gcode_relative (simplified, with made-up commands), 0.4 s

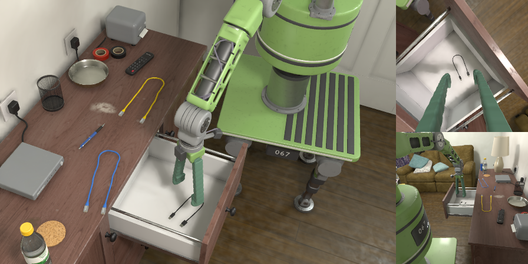R 308 690 141, -1 -1 -100, -77 64 0, 78. Camera 166 1529 1336, 10 -67 -74, -97 -22 7

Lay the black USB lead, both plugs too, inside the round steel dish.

G91 G1 X0.0 Y-0.2 Z-80.9 A0.1 B0.0 C11.5 S78.5
